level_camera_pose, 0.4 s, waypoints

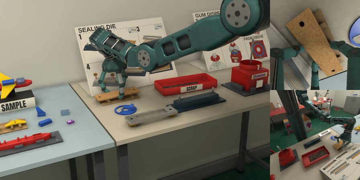R -96 492 1233, 0 100 0, -58 0 -81, 61, tips 0 -36 150, 42 24 153, -28 16 150. Base. Camera 517, -1 37 93, 100 4 0
R476623558500600500442500419061t500500500i500500500m500500500 B500500500

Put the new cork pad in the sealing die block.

R479612554495600507442502418046t500504499i480489496m505498498
